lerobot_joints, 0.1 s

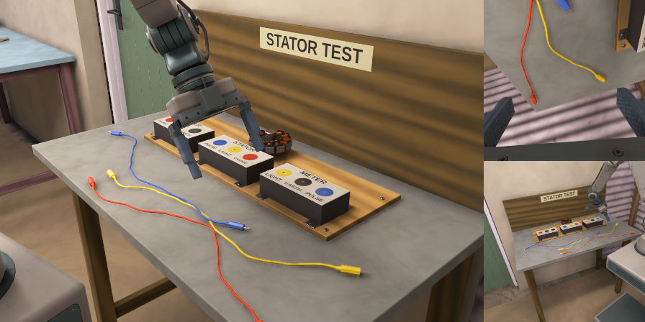R joints -3 26 0 119 -42 50 -31, 479 -94 168, -6 -52 -85, 92 -37 16, 110. Torso joints 566. Base. Camera -66 -541 491, 72 55 -43, 60 -80 -2
{"j1.pos": -2.8, "j2.pos": 25.8, "j3.pos": 0.1, "j4.pos": 118.8, "j5.pos": -42.4, "j6.pos": 50.0, "j7.pos": -30.8, "grip.pos": 100, "t1.pos": 565.7, "forward.pos": 0.0, "left.pos": 0.0, "turn_left.pos": 0.0}

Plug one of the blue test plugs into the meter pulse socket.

{"j1.pos": -6.2, "j2.pos": 28.3, "j3.pos": 0.1, "j4.pos": 119.3, "j5.pos": -48.1, "j6.pos": 50.2, "j7.pos": -30.8, "grip.pos": 100, "t1.pos": 565.7, "forward.pos": -0.2, "left.pos": 0.0, "turn_left.pos": 0.0}
